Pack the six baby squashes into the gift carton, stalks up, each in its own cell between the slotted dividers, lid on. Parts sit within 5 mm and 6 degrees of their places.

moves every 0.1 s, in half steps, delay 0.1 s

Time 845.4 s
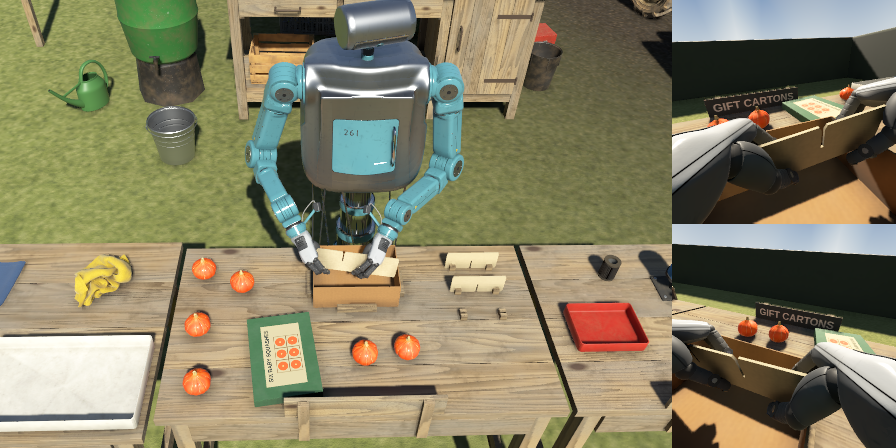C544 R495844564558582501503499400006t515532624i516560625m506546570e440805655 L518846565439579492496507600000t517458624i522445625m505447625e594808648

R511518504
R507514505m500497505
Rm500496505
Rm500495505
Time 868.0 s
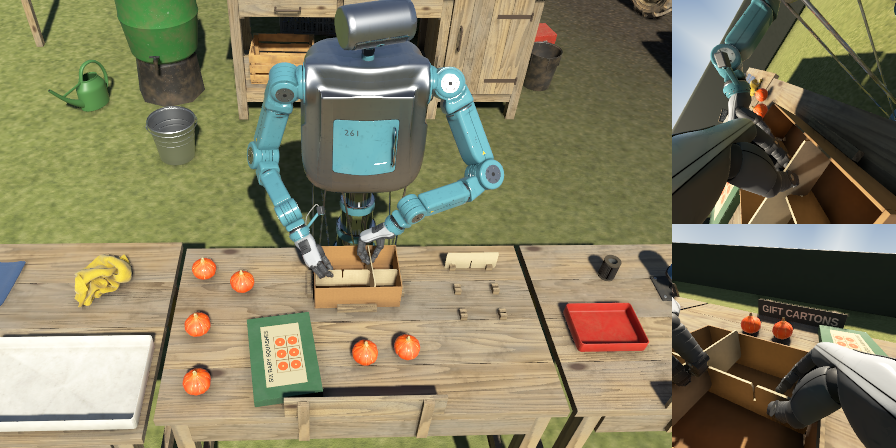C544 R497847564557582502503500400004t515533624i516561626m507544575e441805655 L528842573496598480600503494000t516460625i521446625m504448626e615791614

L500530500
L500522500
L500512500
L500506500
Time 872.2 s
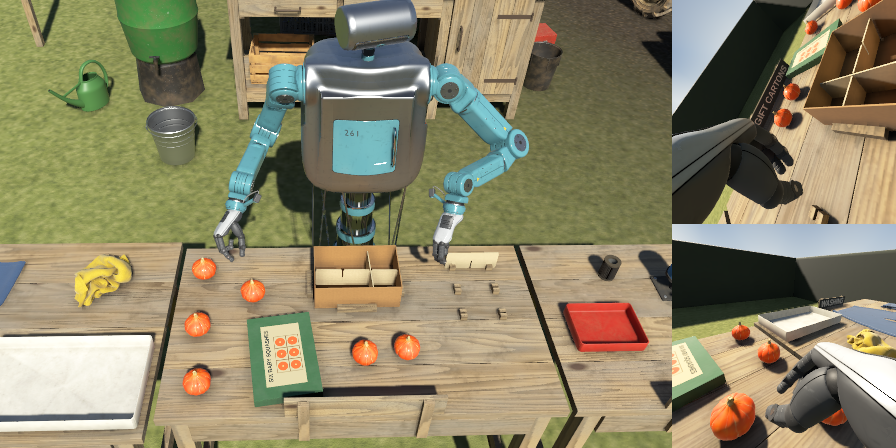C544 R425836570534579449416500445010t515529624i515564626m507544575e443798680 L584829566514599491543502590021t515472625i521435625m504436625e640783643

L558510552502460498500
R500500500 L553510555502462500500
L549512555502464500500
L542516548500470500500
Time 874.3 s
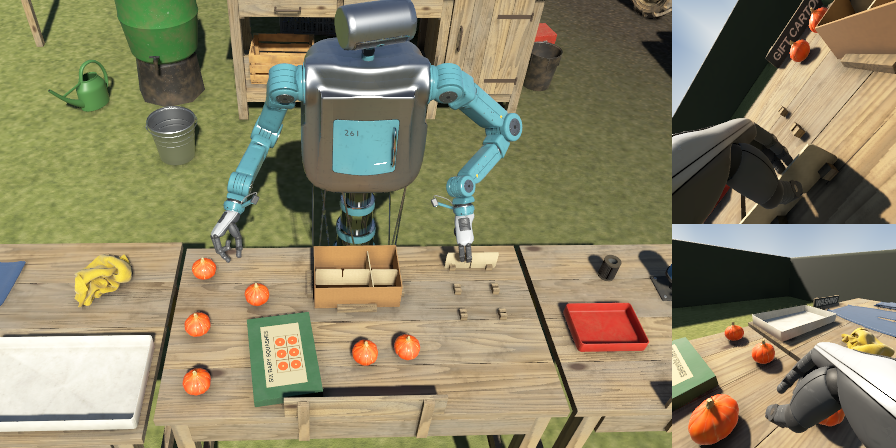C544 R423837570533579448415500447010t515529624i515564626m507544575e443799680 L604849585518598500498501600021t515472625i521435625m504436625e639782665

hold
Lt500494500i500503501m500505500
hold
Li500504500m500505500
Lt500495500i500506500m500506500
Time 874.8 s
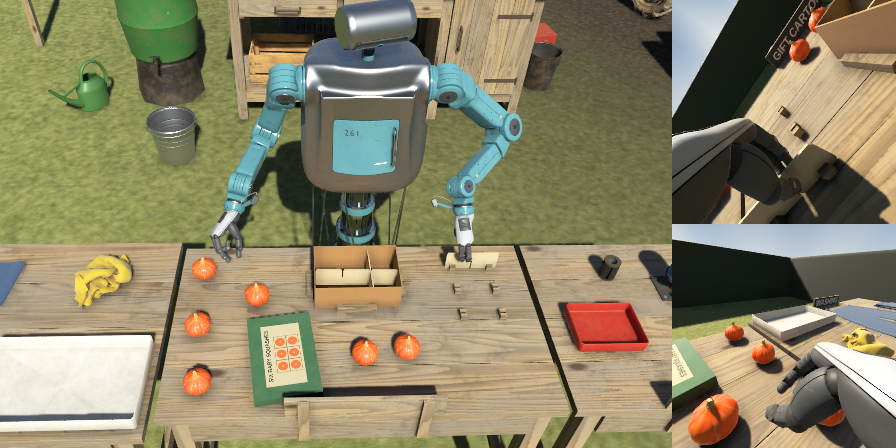C544 R423837570533579448415500447010t515529624i515564626m507544575e443799680 L604849585518598500498501600014t515467625i521438626m504440626e639782665

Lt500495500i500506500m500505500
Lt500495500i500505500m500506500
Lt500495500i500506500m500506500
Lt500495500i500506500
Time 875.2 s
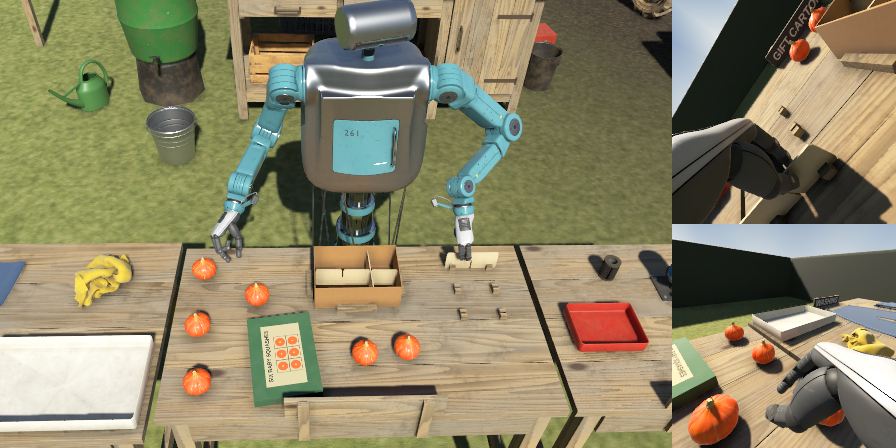C544 R423837570533579448415500447010t515529624i515564626m507544575e443799680 L604849585518598500498501600003t515462625i521444626m504445626e639782665

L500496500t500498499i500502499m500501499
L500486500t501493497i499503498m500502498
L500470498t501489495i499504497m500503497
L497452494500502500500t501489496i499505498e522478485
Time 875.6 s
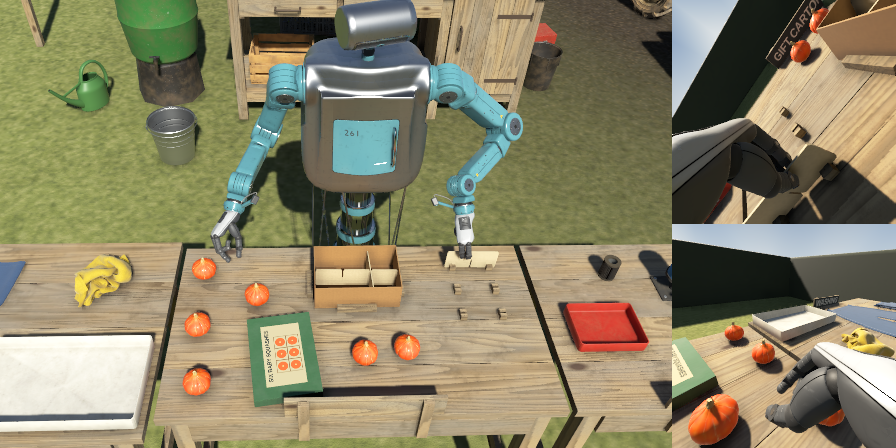C544 R423837570533579448415500447010t515529624i515564626m507544575e443799680 L604847585518598500497501600000t515461624i521446625m504446626e639781665

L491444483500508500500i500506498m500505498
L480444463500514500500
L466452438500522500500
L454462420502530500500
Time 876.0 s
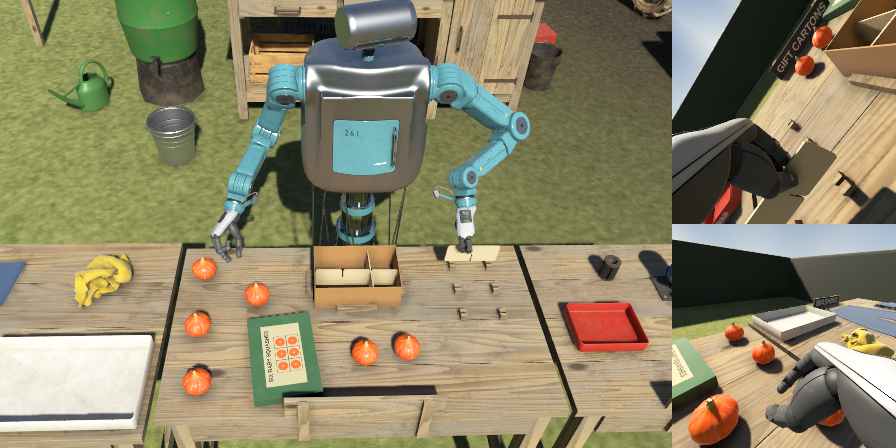C544 R423837570532579448415500447010t515529624i515564626m507544575e443799680 L601836580518598498505501600000t515460624i522446625m504447626e643778660

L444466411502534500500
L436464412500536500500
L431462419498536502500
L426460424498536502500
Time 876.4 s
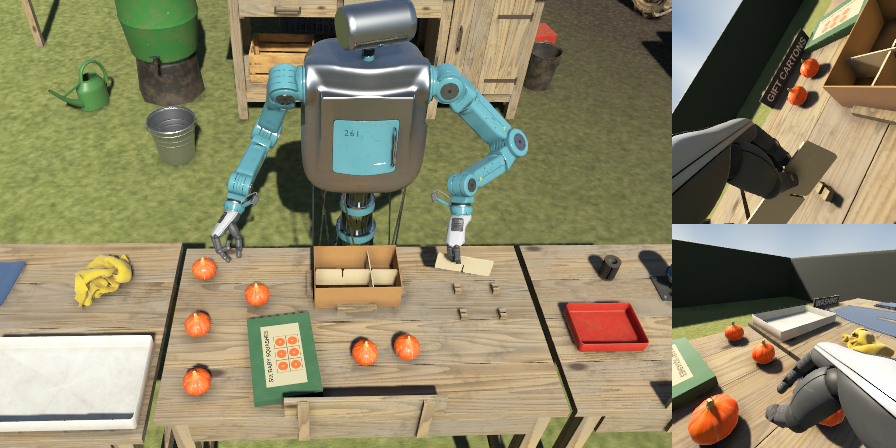C544 R423837570532579448415500447010t515529624i515564626m507544575e443799680 L589828562518598495529500596000t515460624i522446625m504447626e639784643

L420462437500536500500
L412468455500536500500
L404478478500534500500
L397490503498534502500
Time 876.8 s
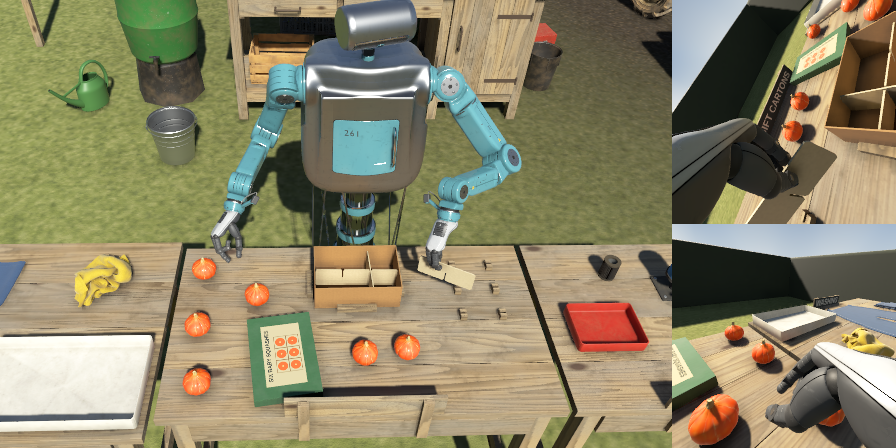C544 R423837570532579448415500447010t515529624i515564626m507544575e443799680 L572821550515598491552500585000t515460624i522446625m504447626e630786625

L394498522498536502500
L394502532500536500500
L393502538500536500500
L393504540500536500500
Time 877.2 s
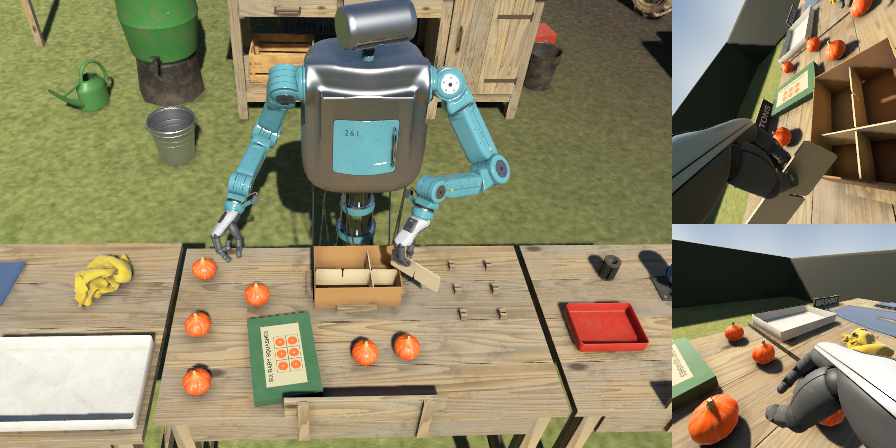C544 R423837570532579448415500447010t515529624i515564626m507544575e443799680 L550821554513598487572500569000t515460624i522446625m504447626e620790617

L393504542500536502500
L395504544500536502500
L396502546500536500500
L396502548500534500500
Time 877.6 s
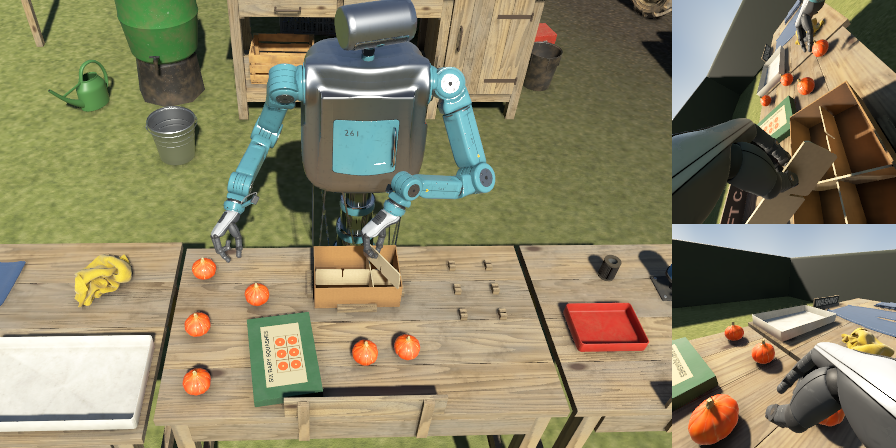C544 R423837570532579448415500447010t515529624i515564626m507544575e443799680 L527821562508598484588500548000t515460624i522446625m504447626e608793612

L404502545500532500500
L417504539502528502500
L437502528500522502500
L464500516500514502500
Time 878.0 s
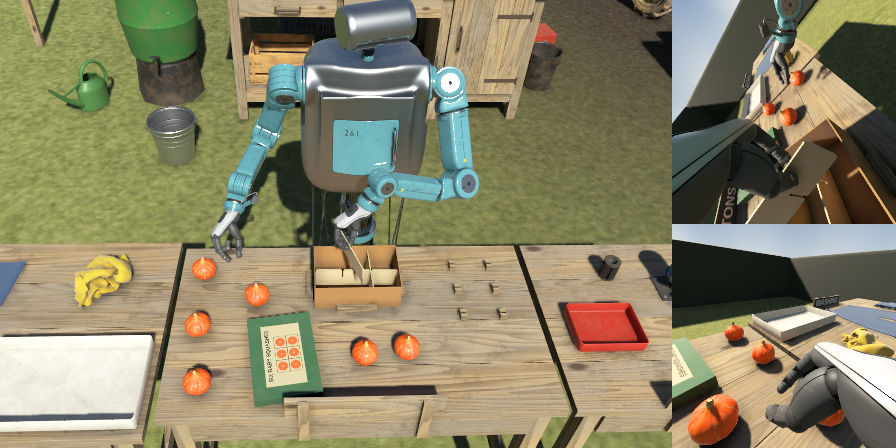C544 R423837570532579448415500447010t515529624i515564626m507544575e443799680 L508822571505598483596500528000t515460624i522446625m504447626e595794608

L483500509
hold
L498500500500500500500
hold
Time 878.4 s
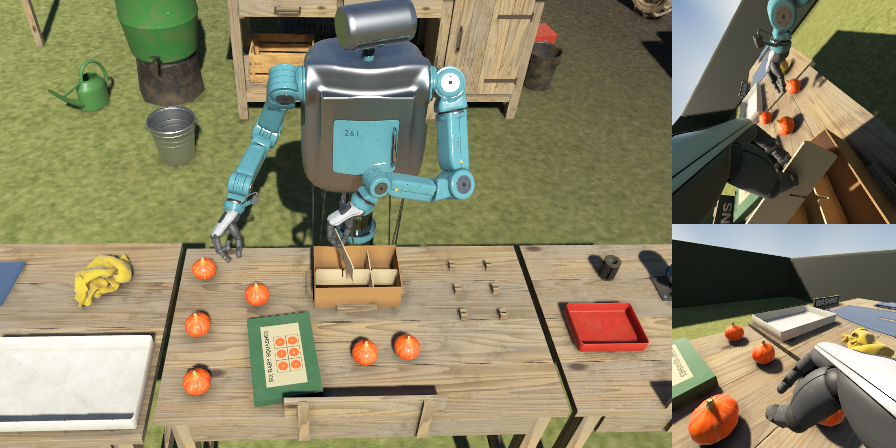C544 R423837570533579448415500447010t515529624i515564626m507544575e443799680 L505822572504598483597500524000t515460624i522446625m504447626e592794607

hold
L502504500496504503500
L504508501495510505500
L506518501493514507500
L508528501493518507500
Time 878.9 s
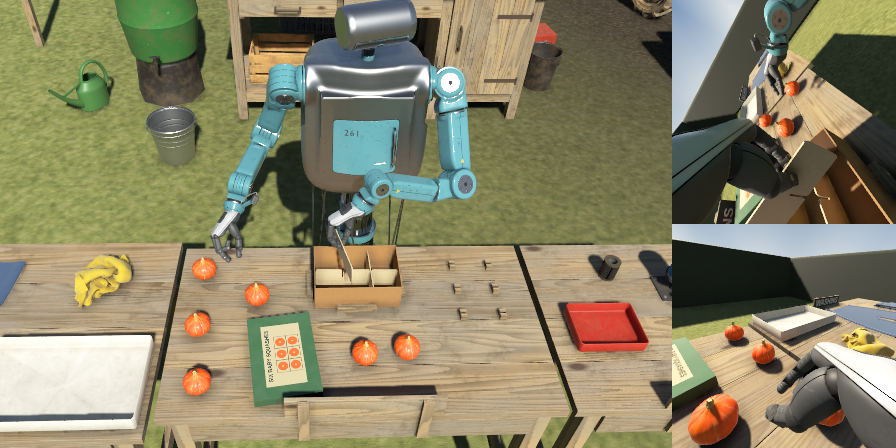C544 R423837570533579448415500447010t515529624i515564626m507544575e443799680 L505823572501598480598503519000t515460624i522446625m504447626e593794607

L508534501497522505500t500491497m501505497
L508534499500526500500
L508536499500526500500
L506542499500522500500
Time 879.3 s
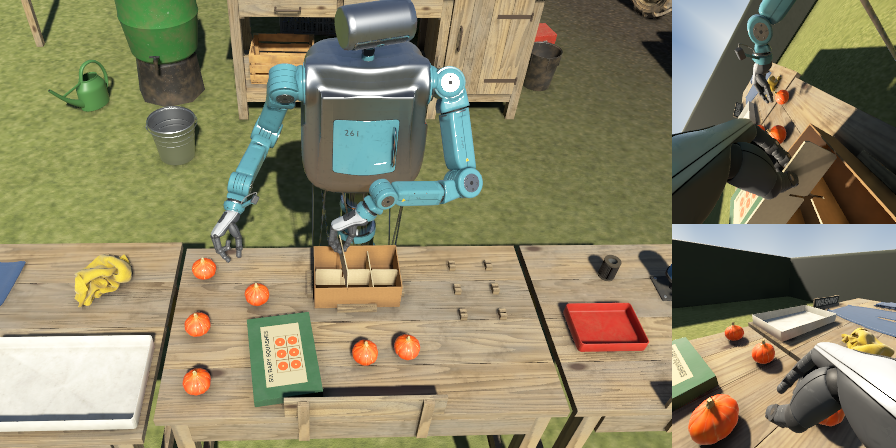C544 R423837570533579448415500447010t515529624i515564626m507544575e443799680 L506830572495597478600506503000t515460624i522446625m504447625e598794608

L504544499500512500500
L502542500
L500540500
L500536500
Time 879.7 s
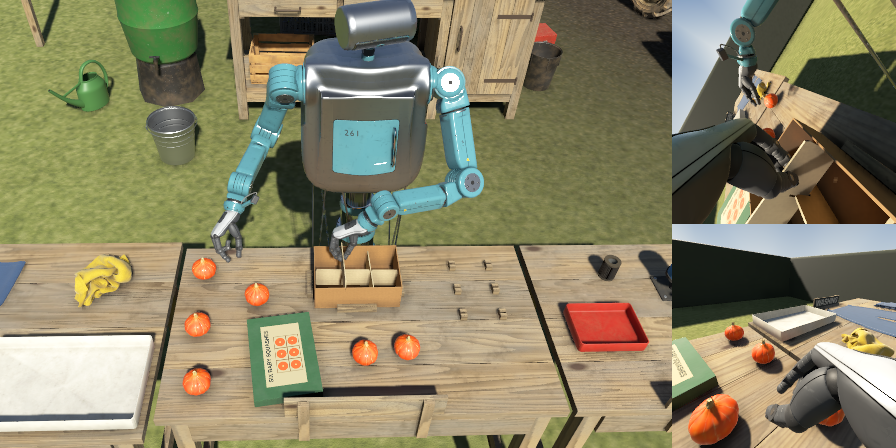C544 R423837570533579448415500447010t515529624i515564626m507544575e443799680 L507839572493597479600506495000t516460624i522446625m504448625e599794608

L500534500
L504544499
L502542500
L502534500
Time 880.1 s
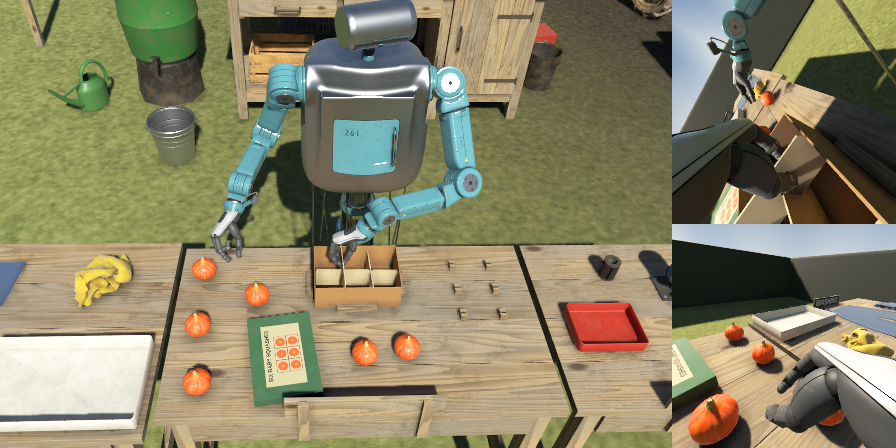C544 R423837570533579448415500447010t515529624i515564626m507544575e443799680 L507844572493597478600506495000t515460624i522446625m504448624e598795610

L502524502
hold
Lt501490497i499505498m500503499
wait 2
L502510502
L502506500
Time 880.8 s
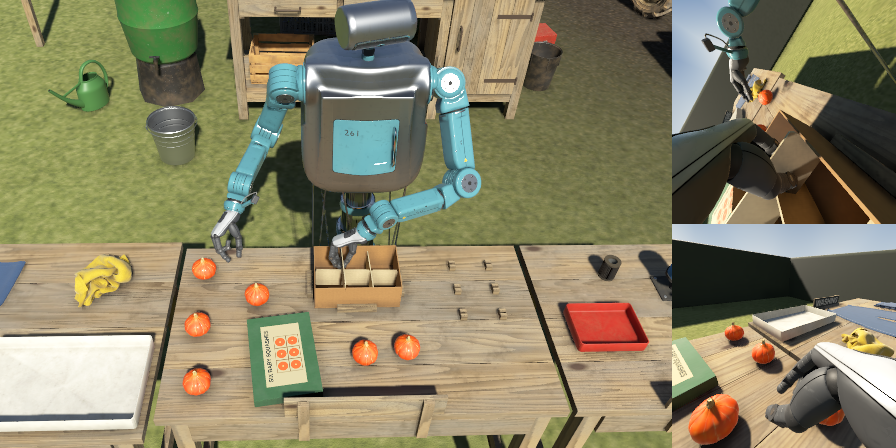C544 R423837570533579448415500447010t515529624i515564626m507544575e443799680 L507847572493597478600506495000t514460624i521447625m504448624e598795610

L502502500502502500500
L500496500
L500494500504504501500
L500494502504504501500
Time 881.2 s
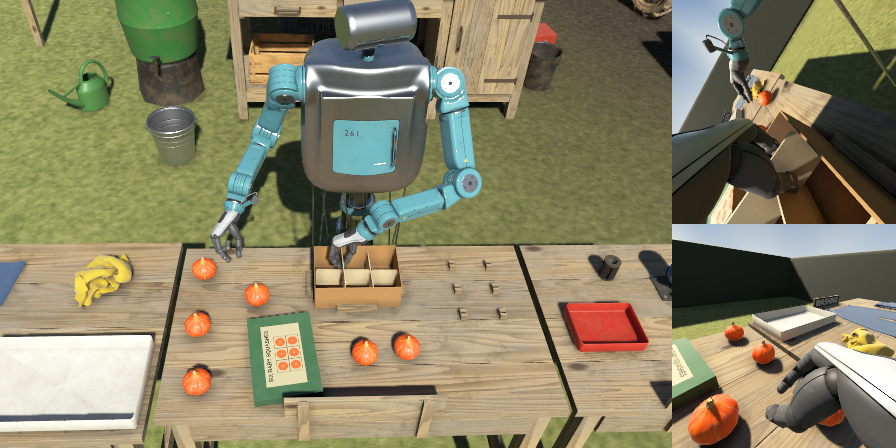C544 R423837570533579448415500447010t515529624i515564626m507544575e443799680 L507846572492597479600506494000t514460624i521446625m504447625e598795610

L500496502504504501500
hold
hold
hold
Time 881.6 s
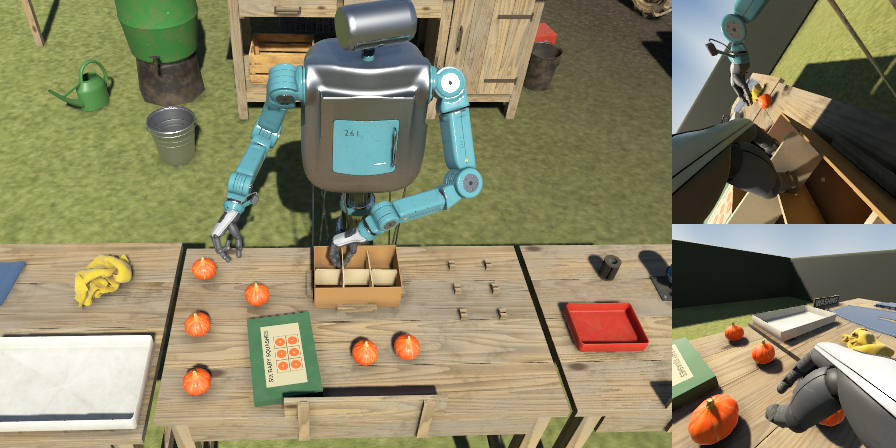C544 R423837570533579448415500447010t515529624i515564626m507544575e443799680 L507845572491598482599507492000t514460624i521446625m504447625e598794609

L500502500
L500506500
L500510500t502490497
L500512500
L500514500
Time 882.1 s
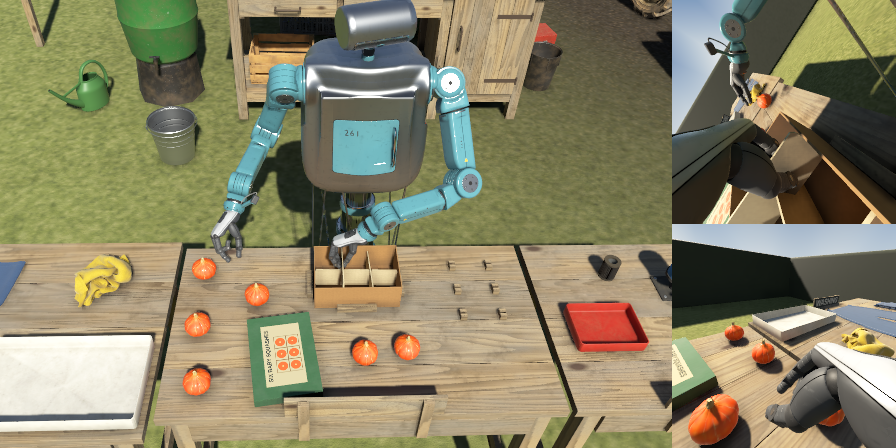C544 R423837570533579448415500447010t515529624i515564626m507544575e443799680 L507846572491598482599508492000t514460624i521446625m504447625e598794609

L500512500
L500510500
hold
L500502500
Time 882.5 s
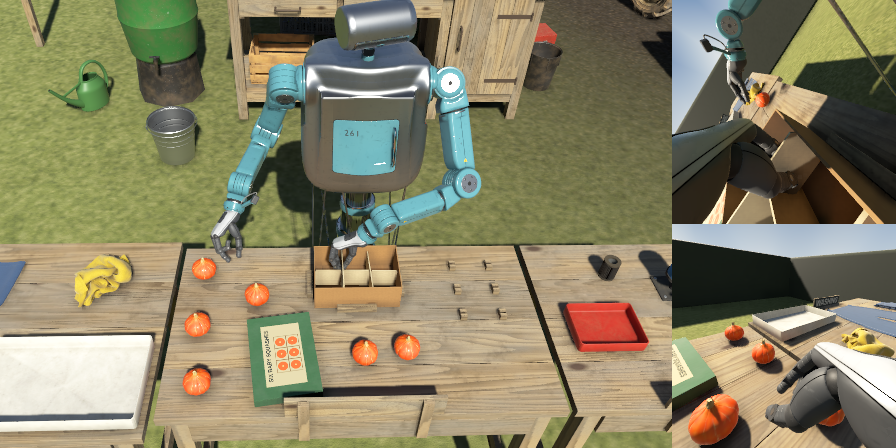C544 R423837570533579448415500447010t515529624i515564626m507544575e443799680 L507849572491598482599507492000t515460624i521446625m504447625e597795609

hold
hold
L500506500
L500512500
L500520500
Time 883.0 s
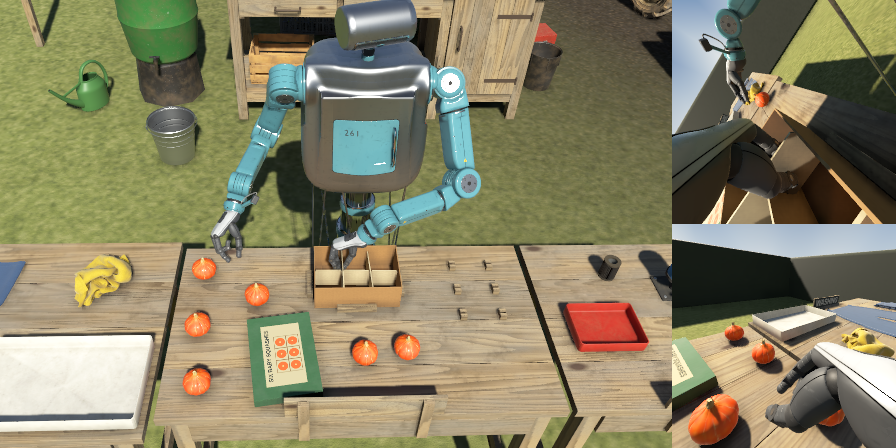C544 R423837570533579448415500447010t515529624i515564626m507544575e443799680 L507850572491598482599508492000t515460624i521446625m504447625e597795609

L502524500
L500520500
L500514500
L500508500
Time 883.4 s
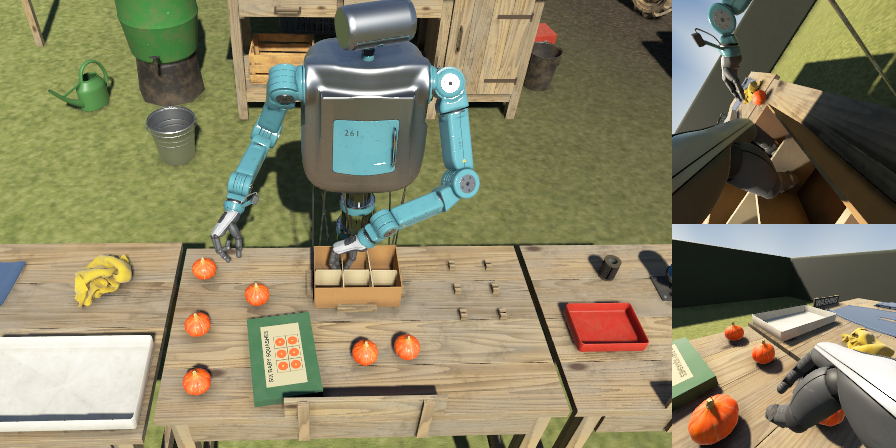C544 R423837570533579448415500447010t515529624i515564626m507544575e443799680 L507854572491598482599507492000t515460624i521446625m504447625e596796610

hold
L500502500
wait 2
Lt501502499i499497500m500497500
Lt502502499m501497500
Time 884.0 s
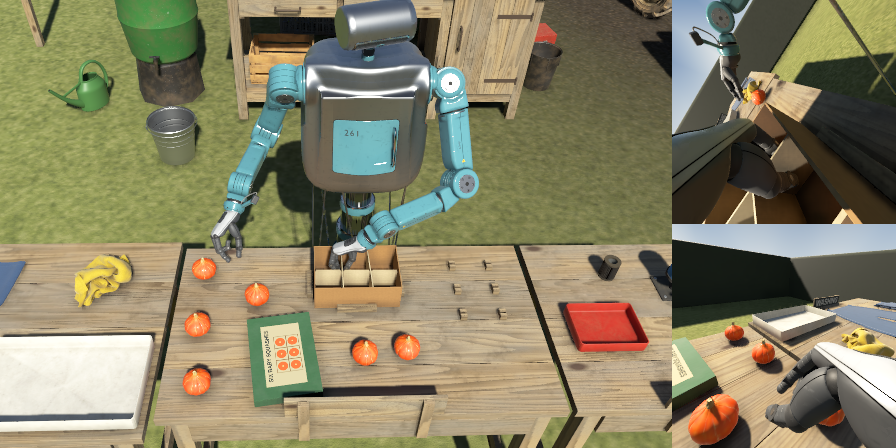C544 R423837570533579448415500447010t515529624i515564626m507544575e443799680 L507855572491598482599508492000t515460624i521446625m504447625e596796610

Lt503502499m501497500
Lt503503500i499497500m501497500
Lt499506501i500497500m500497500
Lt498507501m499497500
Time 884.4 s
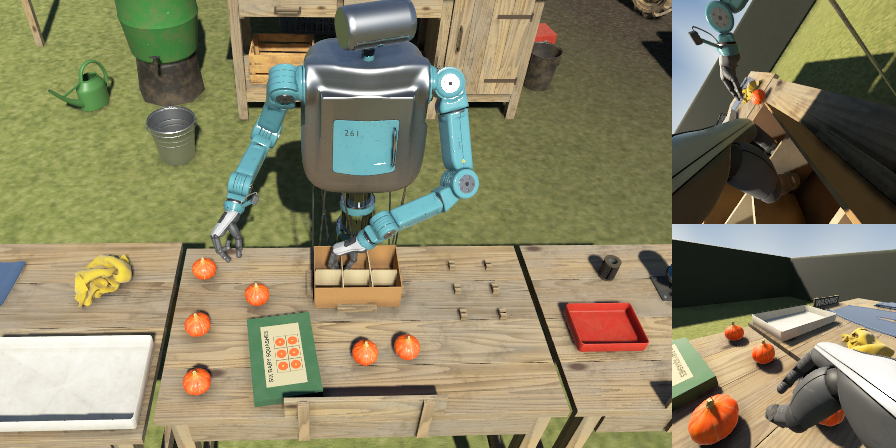C544 R423837570533579448415500447010t515529624i515564626m507544575e443799680 L507855572491598482599507492004t517462623i520443625m505444625e596796610

Lt497507501i501497500m499497500
Lt498506501i501497500m499497500
Lt498504500m500497500
Li500497500m500497500
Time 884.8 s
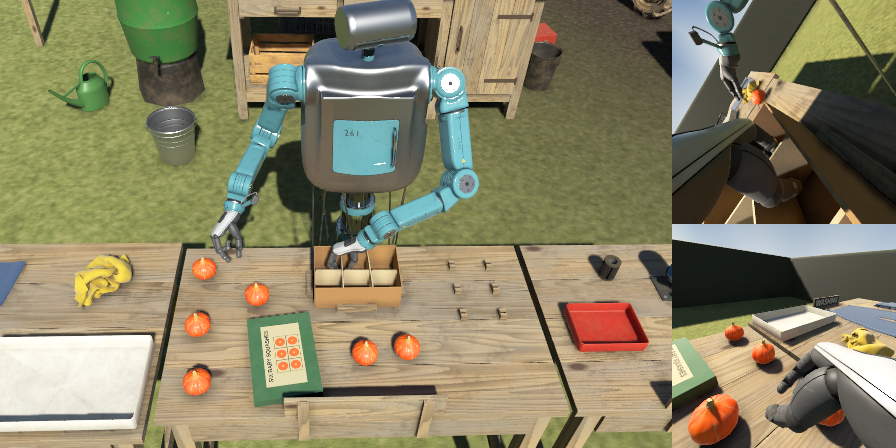C544 R423837570533579448415500447010t515529624i515564626m507544575e443799680 L507855572491598482599507492017t515471625i521439625m504440625e596796610

Li500497500m500497500
Li500497500m500496500
Li500497500m500496500
R500496500 L500494500
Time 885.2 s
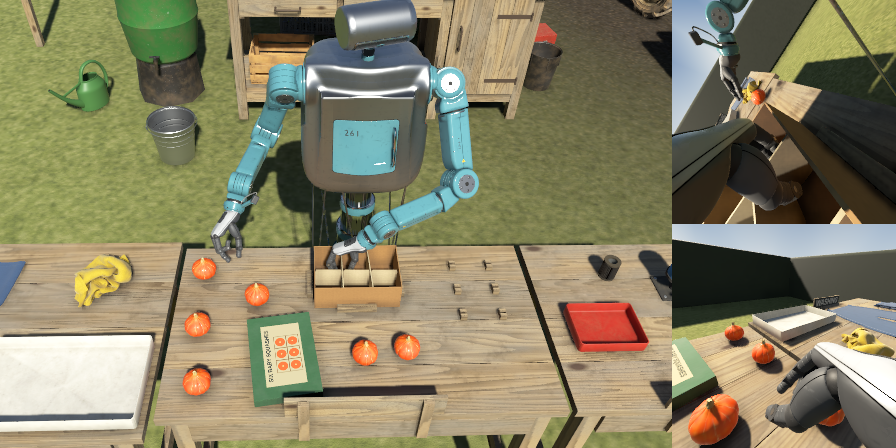C544 R423837570533579448415500447010t515529624i515564626m507544575e443799680 L507855572491598482599508492021t514472624i521436625m504437625e596796610

R500488500 L500484500
R509482493 L500464500
R523484476e497508482 L500440500
R542494457500502500500e501516465 L504424499500498500500
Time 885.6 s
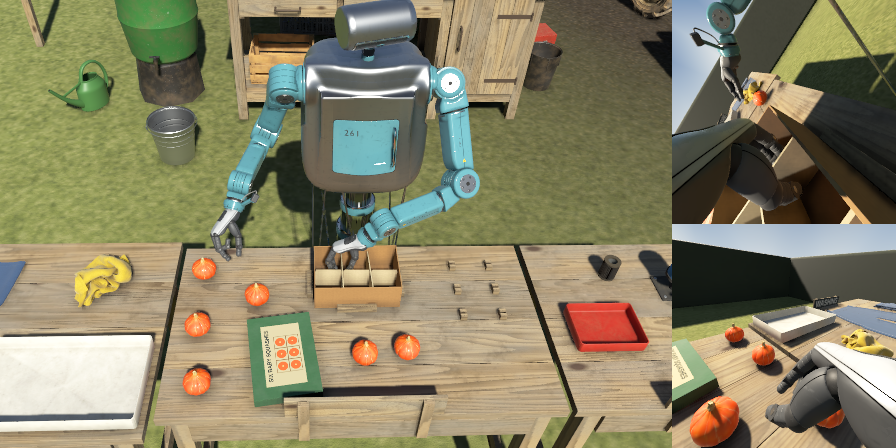C544 R424834569533579448415500447010t515529624i515564626m507544575e443800678 L506850572491598481599508492023t514472624i521434625m504434625e598795609

R556510441e504522449 L508418497
R554518443e508522448 L520426497502492502500
R540514456e500514462 L538444494507484505500
R523508476e493506479 L558466493510476511500
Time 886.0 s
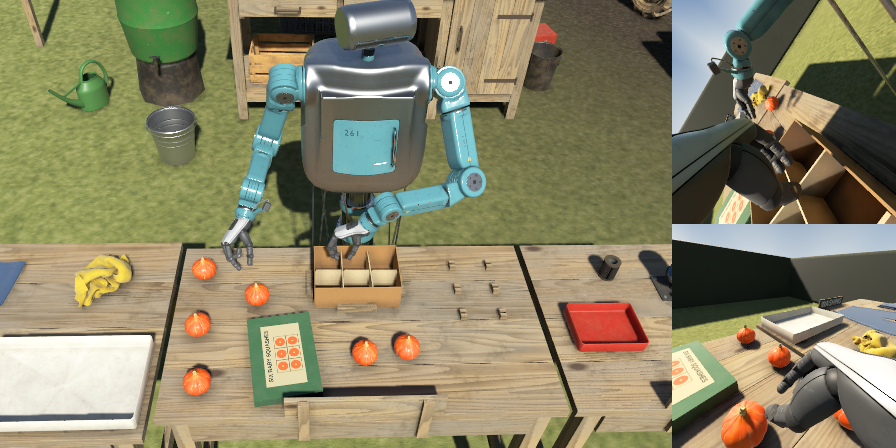C544 R434836559532579448415500448010t515529624i515564626m507544575e444803670 L508835572491598482600508495024t514472624i521434625m504434625e601792607

R509504491e493500491 L573482491512470512500
Re498500498 L583492490512468514500
L585496489512466514500
L585496489512466514500
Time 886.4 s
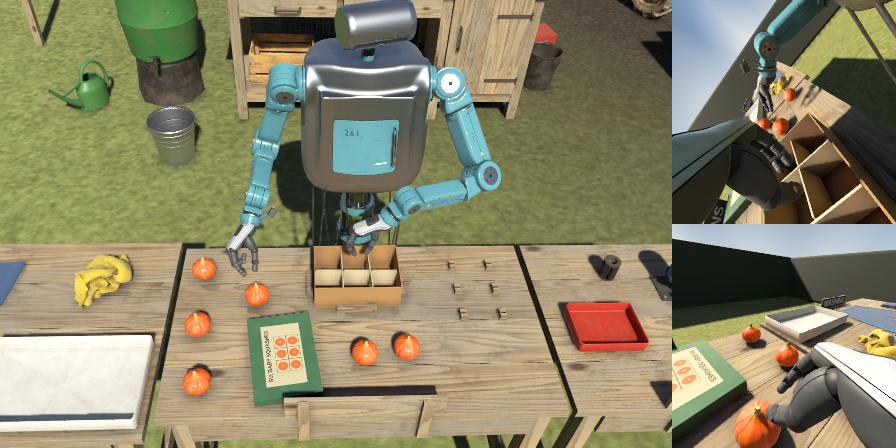C544 R437837556532579448415500448010t515529624i515564626m507544575e443804667 L522830571486598487597516516024t514472624i521434625m504434625e615791614

L583494490512466514500
L585496489512464514500
L586496491514464514500
L586496491514466514500
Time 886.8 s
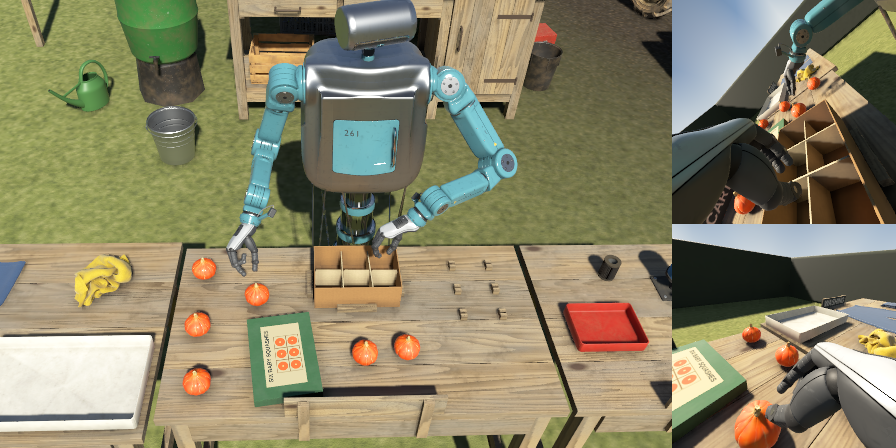C544 R436837556532579448415500448010t515529624i515564626m507544575e443804667 L540829569478597491588524541024t514472624i521434625m504434625e629788626

L585496489512466512500
L585496489512466512500
L583494490512466514500
L585496489512466514500
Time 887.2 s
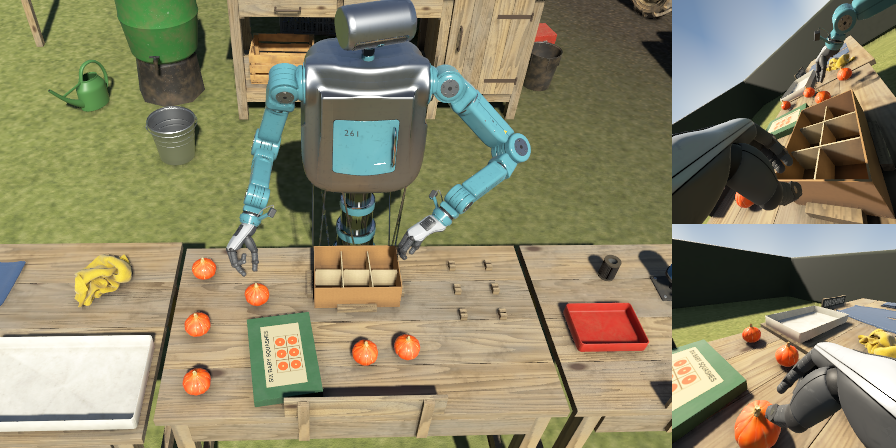C544 R436837556532579448415500448010t515529624i515564626m507544575e443804667 L558828567471595494573527563024t514472624i521434625m504434625e640781636

L586496491512464514500
L586496491512464514500
L586496491512466514500
L585496489514466512500
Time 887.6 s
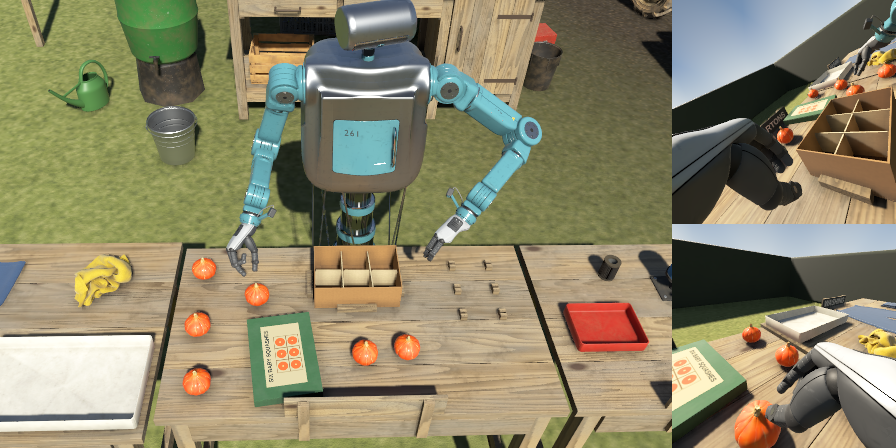C544 R436837556532579448415500448010t515529624i515564626m507544575e443804667 L575827565462592493551527582024t514472624i521434625m504434625e648772644

L585496489514466512500
L584496491512466514500
L584496491512464514500
L586496491512464512500
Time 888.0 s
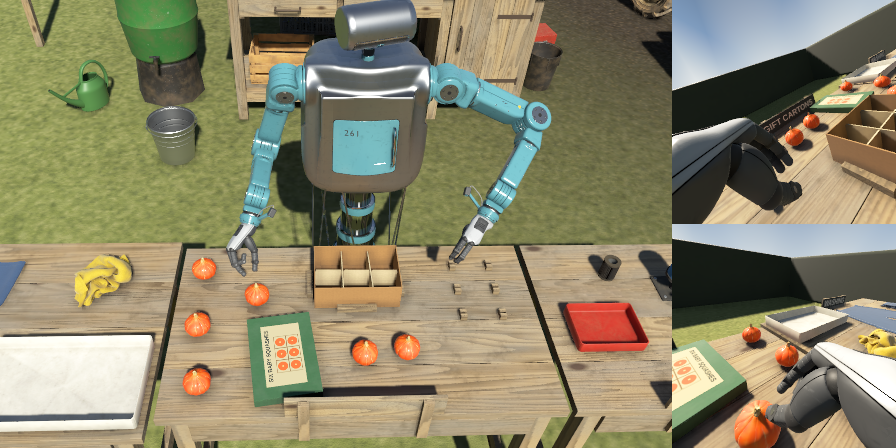C544 R436837556532579448415500448010t515529624i515564626m507544575e443804667 L592825564455589492527523594024t514472624i521434625m504434625e653761648

L586496491512466512500
L586496491512466514500
L586496491512466514500
L586496493512466514500
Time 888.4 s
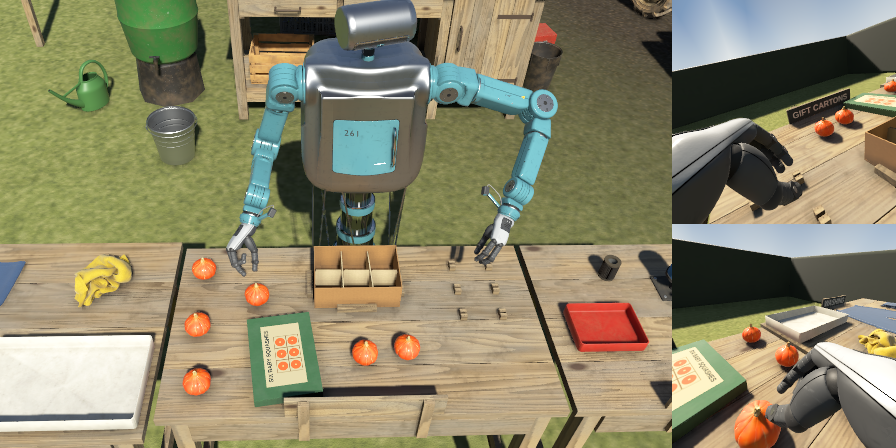C544 R436837556532579448415500448010t515529624i515564626m507544575e443804667 L610824562449585487500515599024t514472624i521434625m504434625e656752650

L586496493512466514500
L580496492512466512500
L570496494512470510500
L554496494509476509500
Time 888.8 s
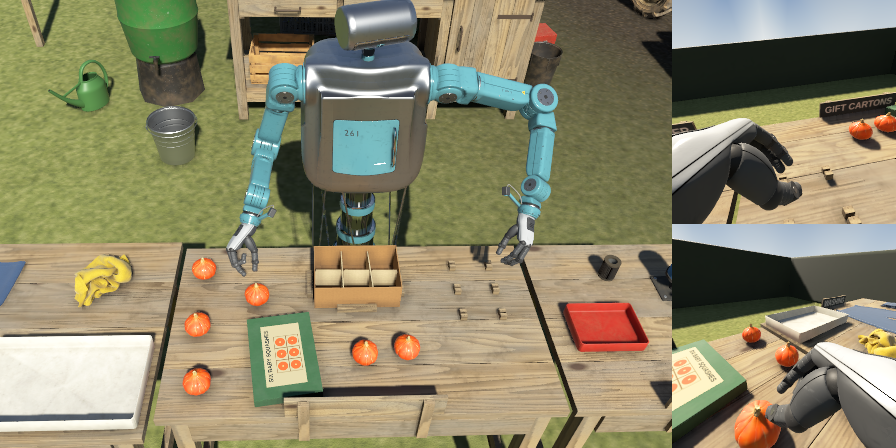C544 R437837556532579448415500448010t515529624i515564626m507544575e443804667 L627823560444581481475506597024t514472624i521434625m504434625e657750654

L536498497505486505500
L518498499503492504500
L506500501
hold
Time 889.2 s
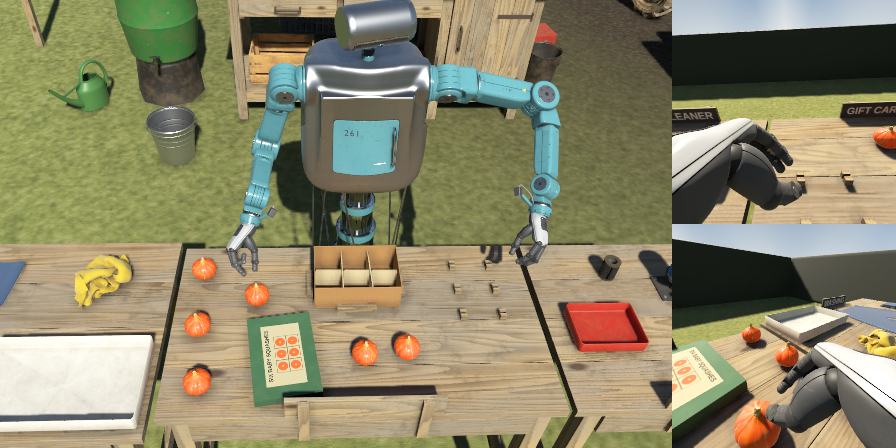C544 R436837556532579448415500448010t515529624i515564626m507544575e443804667 L635823559442579478463500593024t514472624i521434625m504434625e657748654

hold
R507510493
R512522486
R521536479e513508480
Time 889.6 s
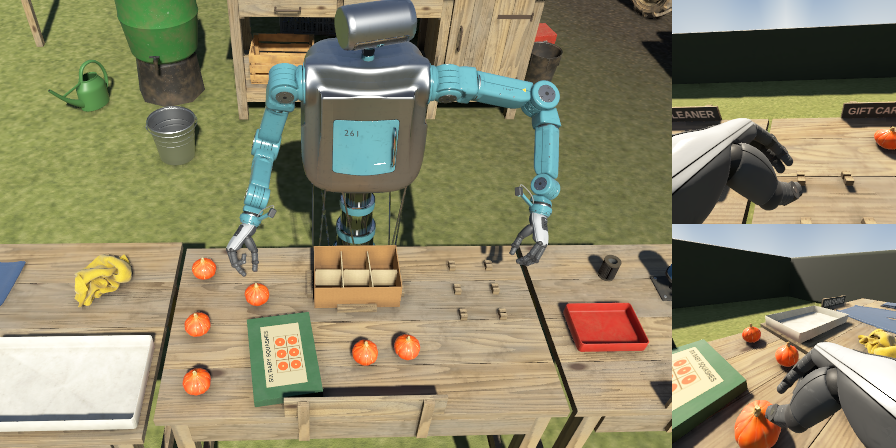C544 R437837555532579448415500448010t515529624i515564626m507544575e444804667 L636823559442579478463499593024t514472624i521434625m504434625e657747654

R524542474e502506475
R519534479e499504480
R510520488
R505508495
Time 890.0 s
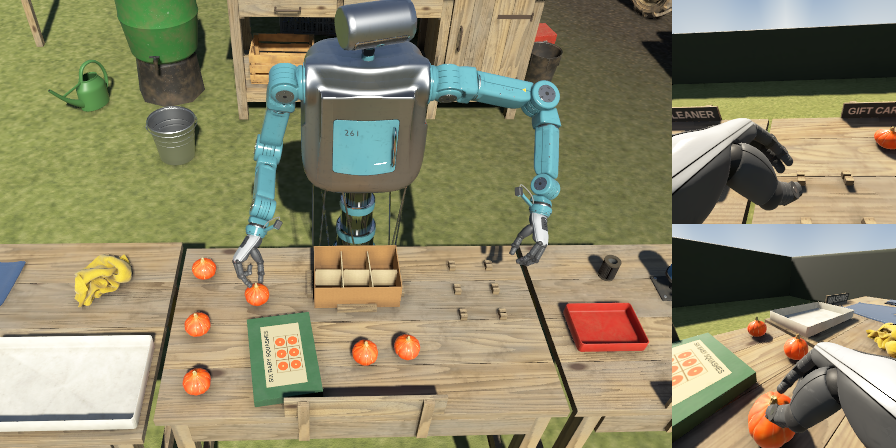C544 R441845551532579448415500448010t515529624i515564626m507544575e445805662 L636823559442579478463499593024t514472624i521434625m504434625e657747654

hold
hold
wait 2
R498500500t500503500i500496500
R496500499t500506500i501494500
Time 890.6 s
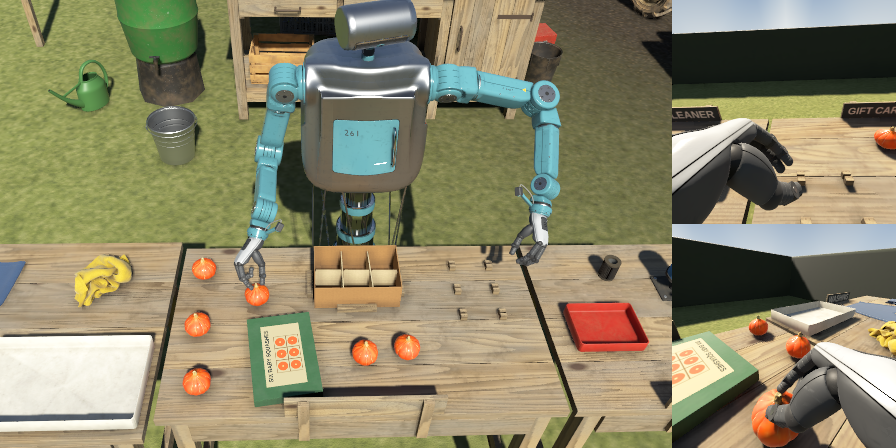C544 R442846550532579448415500448010t515529624i515564626m507544575e446806662 L636823559442579478463499593024t514472624i521434625m504434625e657747654

Ri501494500
R498500500t500505500i501494500
Rt500505500i501494500
Rt500505500i501494500
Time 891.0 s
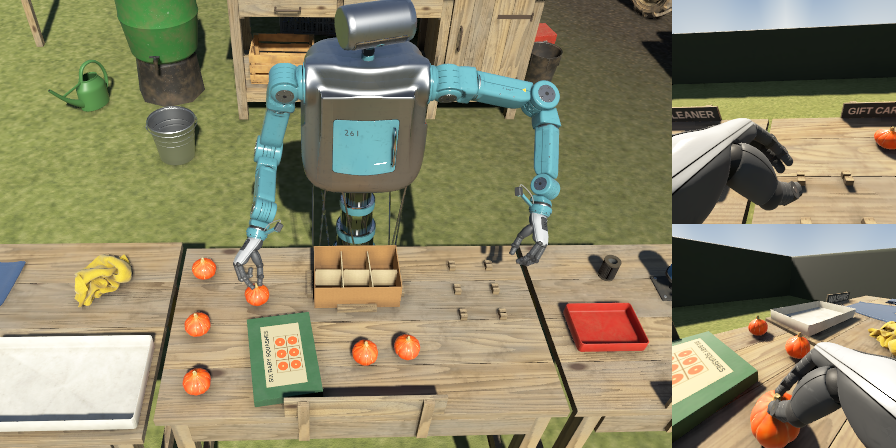C544 R441846550532579448415500448000t515535625i516557626m507544575e445805662 L636823559442579478463499593024t514472624i521434625m504434625e657747654

Rt500501499i500497499
Rt501505498i501493497m500500498
Rt501507497i501492496m500500497
R500496500t501508498
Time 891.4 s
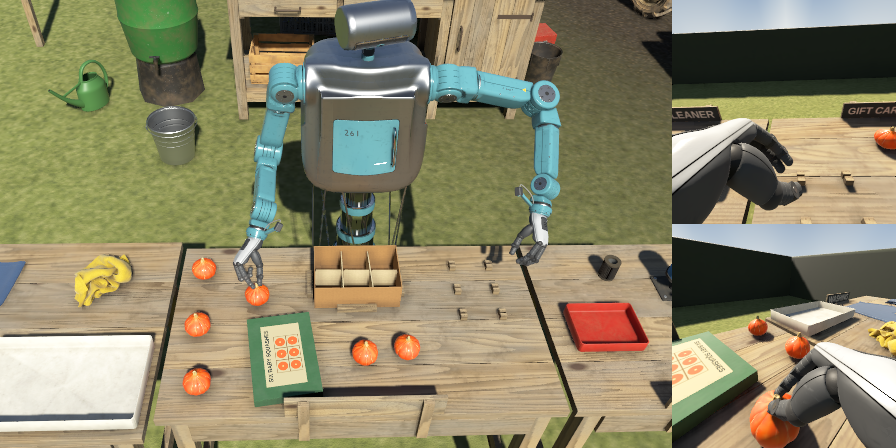C544 R441846550532579448415500448000t515535624i516555626m507544574e445805662 L636823559442579478463499593024t514472624i521434625m504434625e657747654

R500488500i501493498m500500497
R500472500m500500497
R500454500m500500497
R500438500
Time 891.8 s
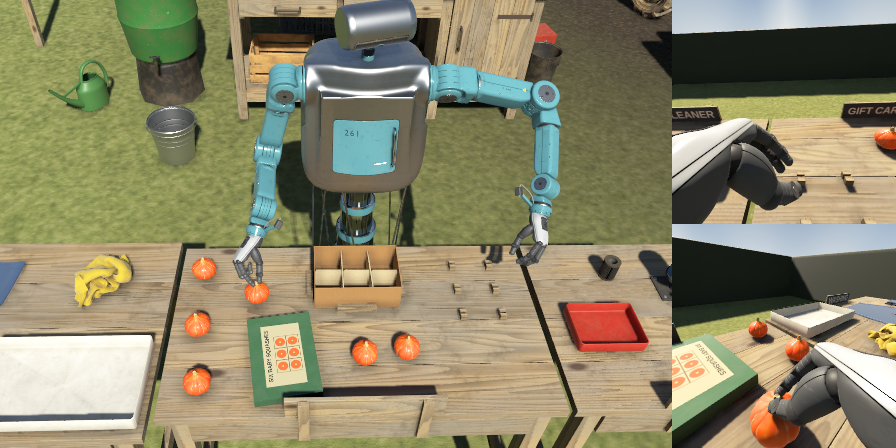C544 R441842550532579448415500448000t515536624i516556626m507544570e445805662 L636823559442579478463499593024t514472624i521434625m504434625e657747654

R500430500m500500497
R500426498e478496491
R502428500e478496487
R512432500500498500500m500500497e486498486
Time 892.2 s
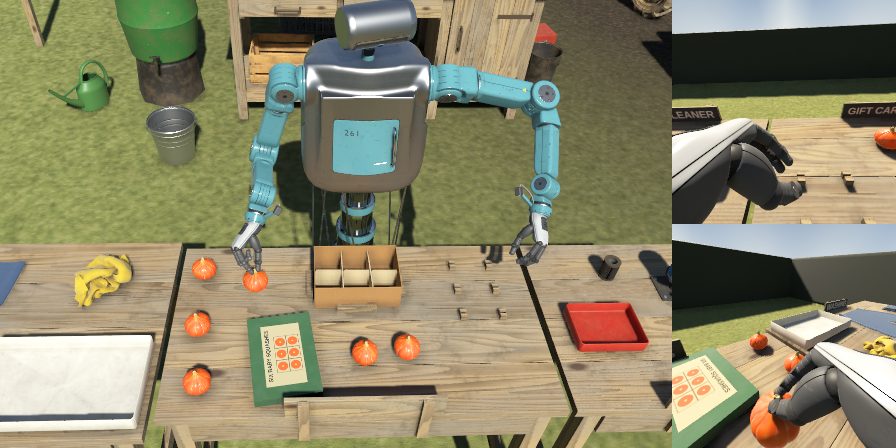C544 R441828550532579448415500448000t515536625i516555626m507544567e442805661 L636823559442579478463499593024t514472624i521434625m504434625e657747654

R530442500500494500500e496502484
R557458502500488500500e506504485
R583478504500482500500e517508491
R604492503498478498500e529510492
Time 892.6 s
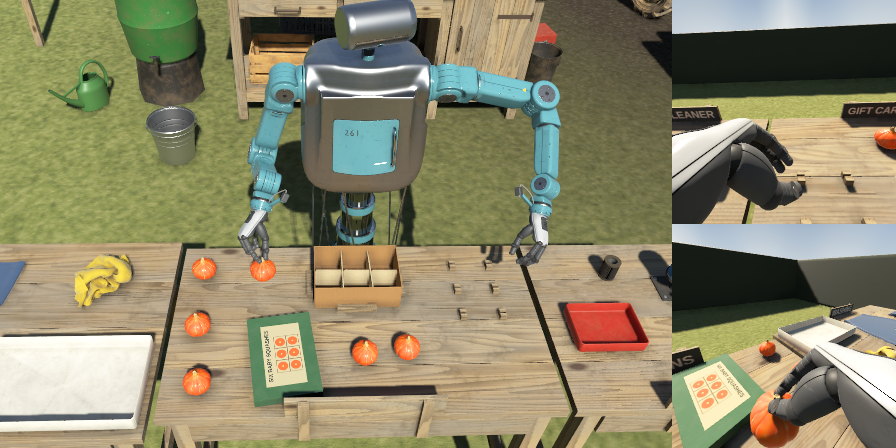C544 R450817551535579450418500443000t515536625i516555626m507544565e441805658 L636823559442579478463499593024t514472624i521434625m504434625e657748654

R612500503500478498500e535510493
R614502503500476500500e520506485
R614504503500476500500e507504479
R612506503500476500500e511506476
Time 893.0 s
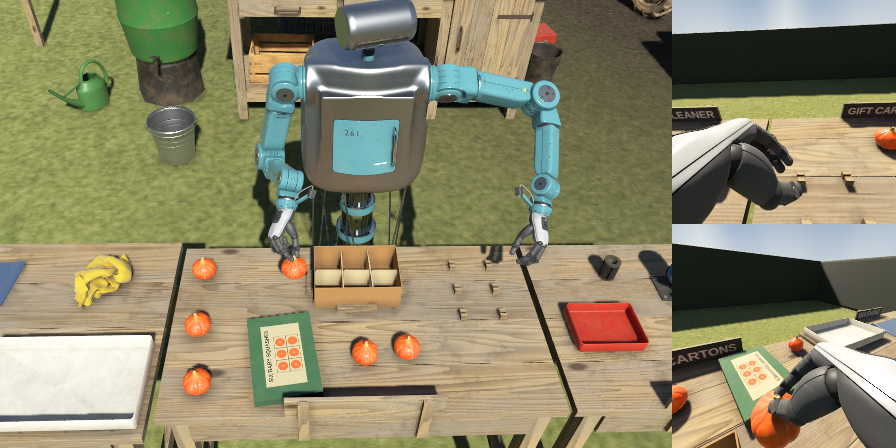C544 R473817552542579456428499430000t515536625i516555626m507544565e447807656 L636823559442579478463499593024t514472624i521434625m504434625e657747654

R612506503500478498500e509504468
R614506503500478498500e513504464
R614504505500476498500e509502454
R608504504500478498500e509502450
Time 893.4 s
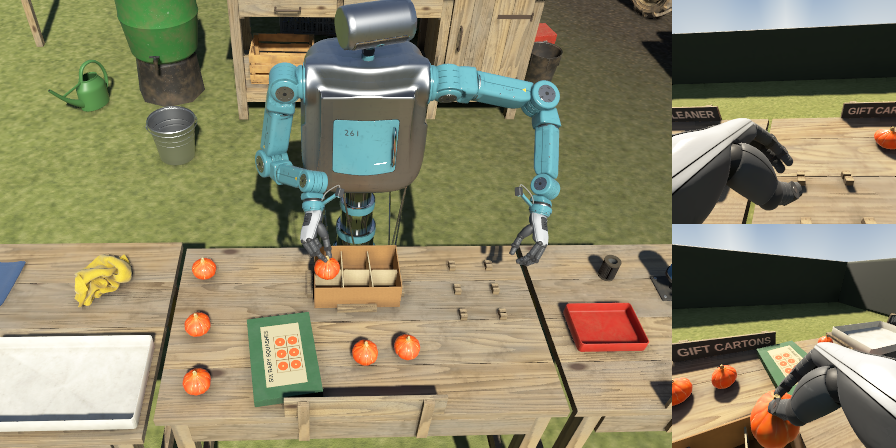C544 R497819553549579463440500420000t515536625i516555626m507544565e449808649 L636823559442579478463499593024t514472624i521434625m504434625e657747654

R596504504500480500500e508500448
R573502503500484500500e510498460
R545500501500490500500e504498471
R522500501e500498484 L500500500
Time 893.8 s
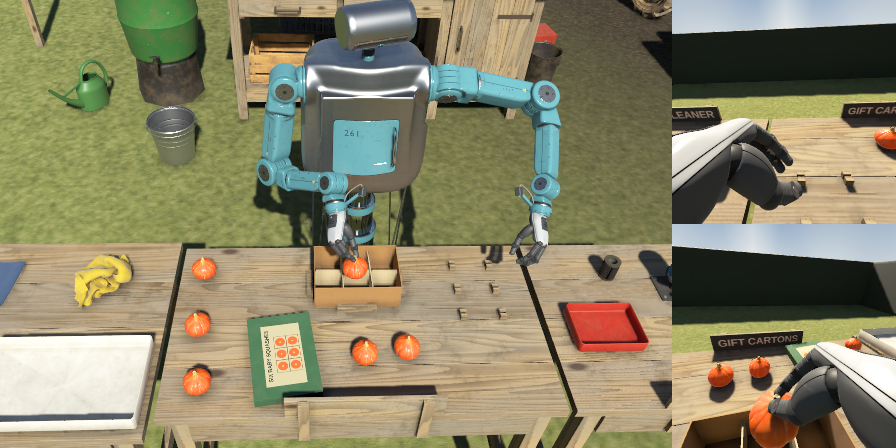C544 R515819554553579469451499413000t515536625i516555626m507544565e452808640 L636823559442579478463499593024t514472624i521434625m504434625e657747654

hold
R500500500502498498500
hold
hold
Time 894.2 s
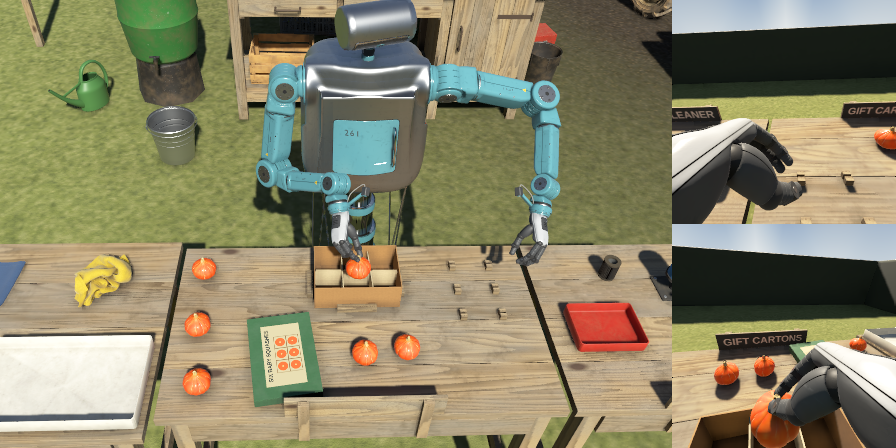C544 R517820554554579471452500412000t515536625i516555626m507544565e452807637 L636823559442579478463499593024t514472624i521434625m504434625e657747654

R500508500
R500522502
R500546502
R500564502
